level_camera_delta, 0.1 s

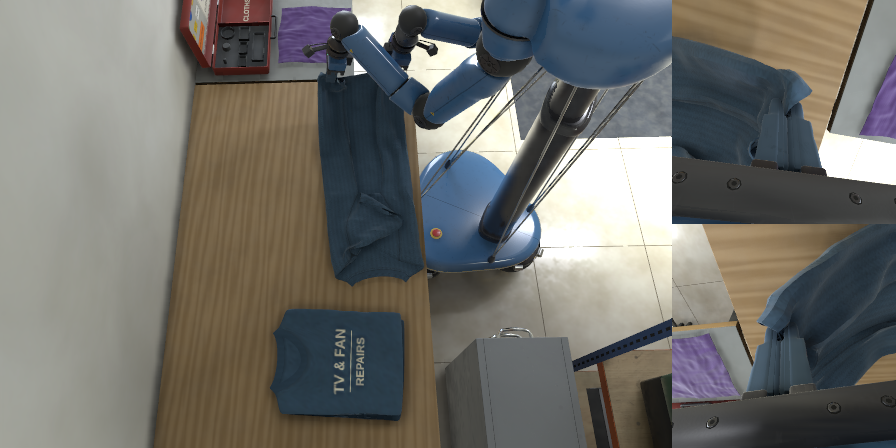R 122 1323 1058, -20 98 4, 6 5 -100, 4. L -58 1324 1046, -20 98 4, -5 -5 100, 4. Base. Camera 1499, -3 92 39, 100 3 0

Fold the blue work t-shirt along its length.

R502491490502500502496 L501490489502500502496 B500500500
